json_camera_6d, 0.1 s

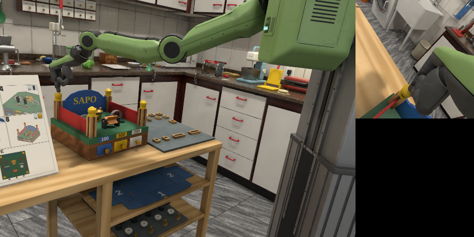R -434 -107 1020, -18 94 27, -95 -24 18, 0, tips 21 44 80, 18 46 124, 6 44 75, -10 40 66. Base. Camera 1225, 12 -95 -28
{"arm": {"position": [-0.434, -0.107, 1.020], "rotation": [-0.239, 0.227, -0.944, -0.954, -0.237, 0.185], "gripper": 0.000, "thumb": [0.021, 0.044, 0.080], "index": [0.018, 0.046, 0.124], "middle": [0.006, 0.044, 0.075], "ring": [-0.010, 0.040, 0.066]}, "base": [0.000, 0.000, 0.000]}

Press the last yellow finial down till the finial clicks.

{"arm": {"position": [-0.434, -0.108, 1.021], "rotation": [-0.240, 0.226, -0.944, -0.954, -0.233, 0.186], "gripper": 0.000, "thumb": [0.022, 0.045, 0.081], "index": [0.016, 0.052, 0.126], "middle": [0.006, 0.044, 0.075], "ring": [-0.010, 0.040, 0.067]}, "base": [0.000, 0.000, 0.001]}
